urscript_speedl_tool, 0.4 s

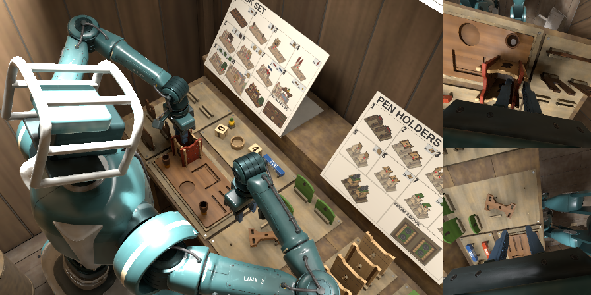R 57 1032 559, 0 100 0, -78 0 -63, 36. L -135 1103 872, 0 100 0, -59 0 81, 24. Base. Camera 1191, 0 80 60, 100 1 0

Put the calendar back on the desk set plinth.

speedl(in_tool([0.000, 0.000, 0.000, 0.00, 0.00, 0.00]), a=5) # right
rq_move(172) # right
speedl(in_tool([0.015, 0.021, -0.104, 0.00, 0.00, -0.32]), a=5) # left
rq_move(199) # left
set_base([0.000, 0.000, 0.000])
